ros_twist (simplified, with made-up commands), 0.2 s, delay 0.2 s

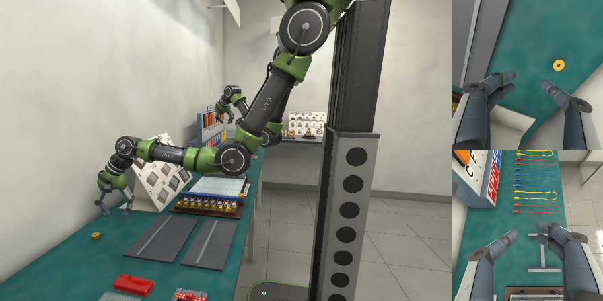R 449 -564 310, -1 -62 -78, -100 -7 7, 27, tips 0 -23 146, 12 21 146, -12 21 146. L 661 260 84, -1 -1 -100, 92 38 -1, 40, tips 0 29 146, 12 -27 146, -12 -28 147. Base. Camera 141 905 481, 20 -95 -24, -98 -20 0

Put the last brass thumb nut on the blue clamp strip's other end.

right_twist: {linear: {x: 0.000, y: 0.000, z: 0.000}, angular: {x: 0.00, y: 0.00, z: 0.00}}
right_gripper: {position: 0.027}
right_thumb: {thumb_x: 0.000, thumb_y: 0.000, thumb_z: 0.000}
right_index: {index_x: 0.000, index_y: 0.000, index_z: 0.000}
right_middle: {middle_x: 0.000, middle_y: 0.000, middle_z: 0.000}
left_twist: {linear: {x: 0.042, y: 0.032, z: -0.066}, angular: {x: -0.01, y: 0.01, z: 0.04}}
left_gripper: {position: 0.040}
left_thumb: {thumb_x: 0.000, thumb_y: 0.000, thumb_z: 0.000}
left_index: {index_x: 0.000, index_y: 0.000, index_z: 0.000}
left_middle: {middle_x: 0.000, middle_y: 0.000, middle_z: 0.000}
cmd_vel: {linear: {x: 0.000, y: 0.000}, angular: {z: 0.00}}
